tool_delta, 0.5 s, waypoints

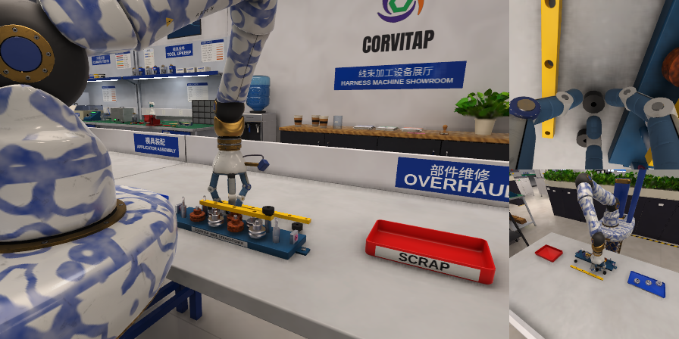R -62 266 743, 0 100 0, -77 0 -64, 29, tips 0 -23 146, 19 11 146, -20 11 146. Base. Camera 1111, 0 22 98, 100 0 0

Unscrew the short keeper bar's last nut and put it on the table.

R505500460500500602506t500497501i503502500m497502500 B500500500
